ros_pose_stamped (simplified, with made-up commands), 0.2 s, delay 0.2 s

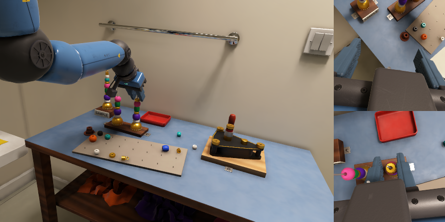R 600 -150 153, 64 3 -77, 6 -100 0, 26. L 464 120 239, 45 -45 -77, -70 -71 0, 94. Camera -67 -547 399, 86 35 -36, 41 -91 10
right_pose: {position: {x: 0.5997, y: -0.1497, z: 0.1528}, orientation: {x: -0.940, y: -0.028, z: -0.341, w: 0.009}}
right_gripper: {position: 0.0261}
left_pose: {position: {x: 0.4642, y: 0.1201, z: 0.2389}, orientation: {x: 0.870, y: -0.357, z: 0.314, w: 0.131}}
left_gripper: {position: 0.0940}

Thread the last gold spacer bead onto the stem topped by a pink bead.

right_pose: {position: {x: 0.5939, y: -0.1502, z: 0.1526}, orientation: {x: -0.940, y: -0.028, z: -0.341, w: 0.008}}
right_gripper: {position: 0.0299}
left_pose: {position: {x: 0.4642, y: 0.1201, z: 0.2391}, orientation: {x: 0.870, y: -0.357, z: 0.314, w: 0.131}}
